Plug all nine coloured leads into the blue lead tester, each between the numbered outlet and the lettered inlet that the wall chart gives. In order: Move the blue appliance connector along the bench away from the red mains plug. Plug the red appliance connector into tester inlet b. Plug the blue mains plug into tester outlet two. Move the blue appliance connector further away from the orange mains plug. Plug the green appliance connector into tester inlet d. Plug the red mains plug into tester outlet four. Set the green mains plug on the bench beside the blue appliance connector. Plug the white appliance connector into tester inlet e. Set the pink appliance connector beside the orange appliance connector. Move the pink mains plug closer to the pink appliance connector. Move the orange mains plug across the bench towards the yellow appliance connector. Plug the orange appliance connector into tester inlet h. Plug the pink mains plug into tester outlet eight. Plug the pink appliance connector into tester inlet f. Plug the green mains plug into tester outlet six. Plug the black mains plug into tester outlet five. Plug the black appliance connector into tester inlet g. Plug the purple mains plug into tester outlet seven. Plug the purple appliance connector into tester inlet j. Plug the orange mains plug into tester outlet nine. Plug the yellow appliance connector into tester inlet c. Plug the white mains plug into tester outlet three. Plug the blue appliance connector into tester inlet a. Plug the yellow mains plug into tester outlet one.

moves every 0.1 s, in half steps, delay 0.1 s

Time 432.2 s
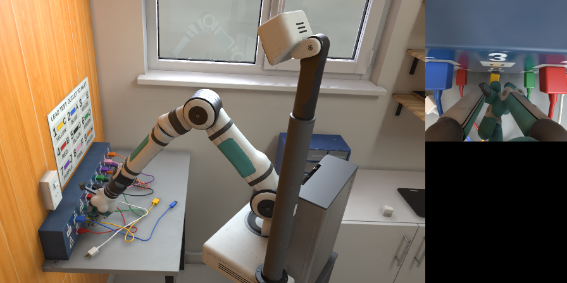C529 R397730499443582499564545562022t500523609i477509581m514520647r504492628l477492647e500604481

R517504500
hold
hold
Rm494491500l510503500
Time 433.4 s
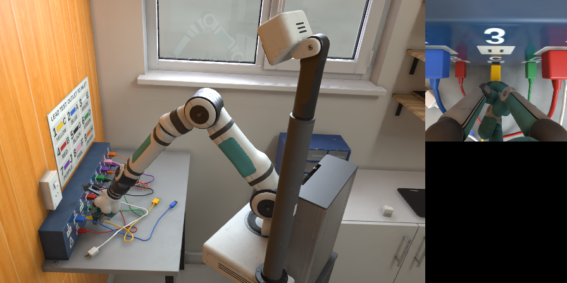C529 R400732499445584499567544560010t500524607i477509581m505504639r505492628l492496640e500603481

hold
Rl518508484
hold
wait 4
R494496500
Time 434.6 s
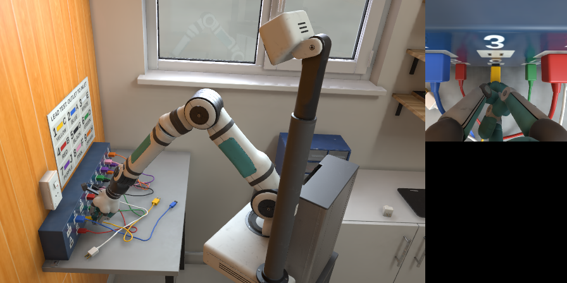C529 R399731499446584499567544560010t500524607i478509581m503506639r504493629l491498640e500604481

R470496501l519506484
R468496500
R468492500
R464492499
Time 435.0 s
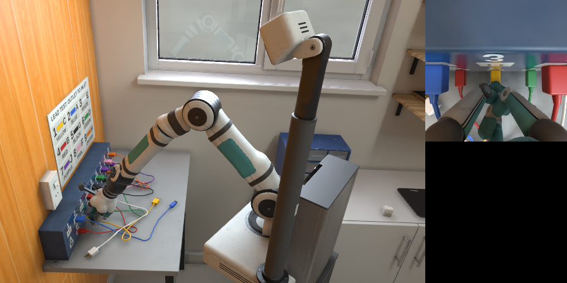C529 R396731499446584499567544560012t500524608i477509581m499510639r504493628l488503640e498605482

R461492500
hold
R470496499
R483498500
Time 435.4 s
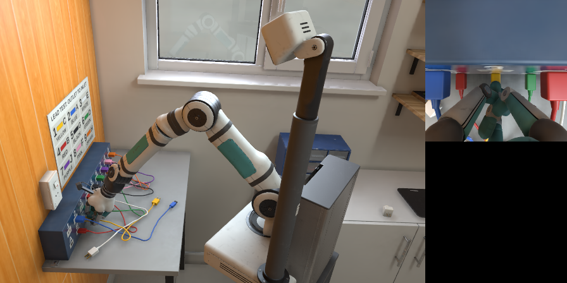C529 R395731499447585499568543560015t500524607i477509581m496515638r504493629l485507639e497606482

R497500501
R511502500501502503500
R519500501
R515498499l520503485
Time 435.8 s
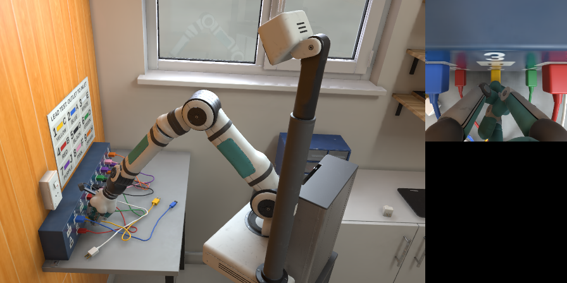C529 R397732499446584500568544559012t500524608i477509581m501509638r505492628l489501639e498605481

hold
R504496500
Rm489484485
Rm500500499l500499503
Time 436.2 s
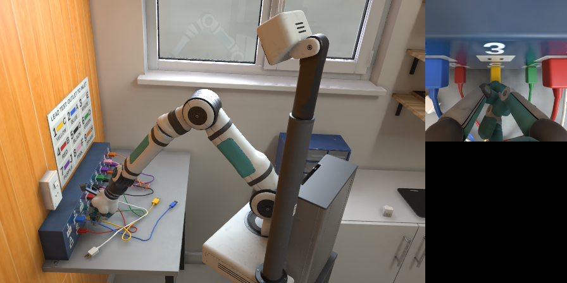C529 R398732499446584500567544559011t500524607i477509581m502506638r505492628l491499639e499604481

Rm506508500l486494508
Rm507508500
Rm510512505l489495504
Rm508509507
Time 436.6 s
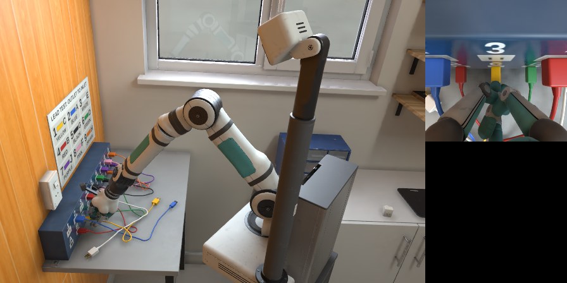C529 R398731499445584500567544559016t500524608i477509581m508513639r504492629l480494646e500604481

Rm505505506
hold
Rm500500502
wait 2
R515480499
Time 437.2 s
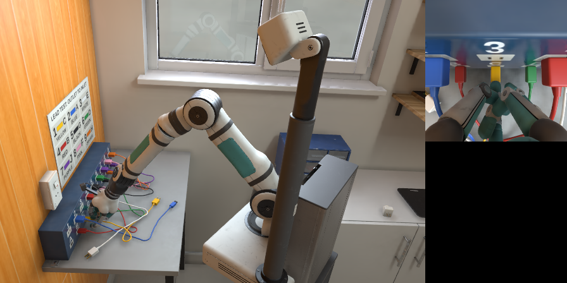C529 R398731499446584500567544559022t500524608i477509581m514520646r504492629l477492647e500604481

R530458501
R545432500
R556420498497504501500
R548436497485526505500
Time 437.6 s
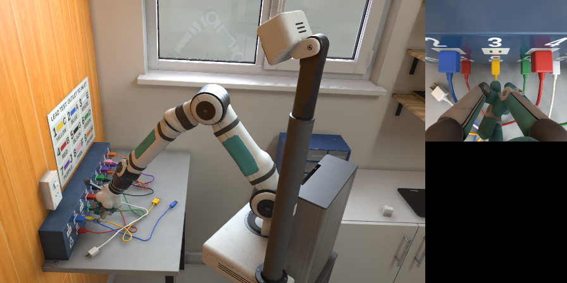C529 R404723499445584500567544559022t500523609i477509581m514520647r504492628l477492647e507598480

R533462498471550508500
R522476498466560510500
R520478497466562510500
R521478495464560510500
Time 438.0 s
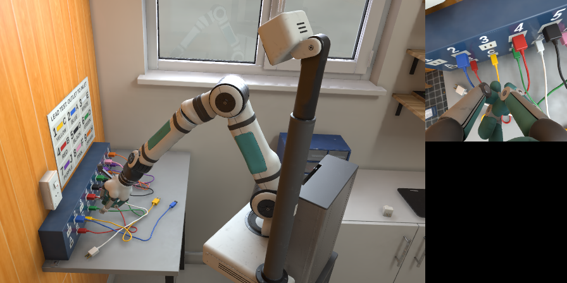C529 R411713498441581503578556527022t500524608i477509581m514520647r504492628l477492647e519591477

R521480495464560510500
R521482495466562510500
R519482495466560510500
R520482493463560512500
